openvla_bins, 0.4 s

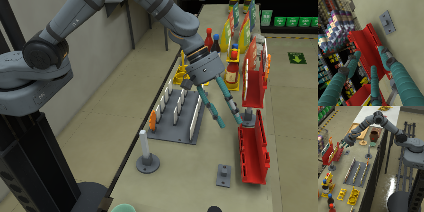R 214 37 736, 49 86 12, -85 45 28, 51. Base. Camera 649, -9 -80 -60

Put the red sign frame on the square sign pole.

173 144 124 184 132 122 101 128 128 128
